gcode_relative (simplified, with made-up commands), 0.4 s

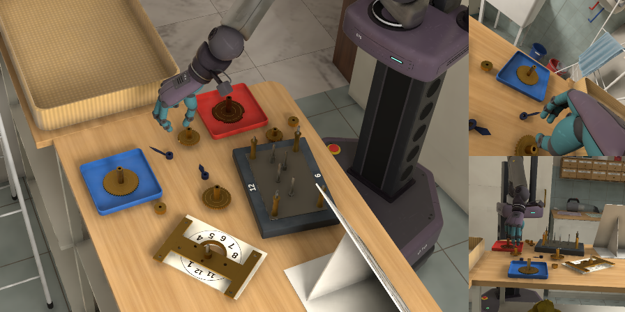R 652 -155 79, -1 0 -100, 87 -49 0, 25, tips 15 27 125, 24 67 125, 6 67 125, -10 40 66, -21 39 59. Camera 1488 802 1363, -50 -46 -74, -71 70 4

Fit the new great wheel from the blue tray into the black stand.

G91 G1 X87.7 Y-0.6 Z-1.5 A0.0 B0.0 C0.0 S24.8
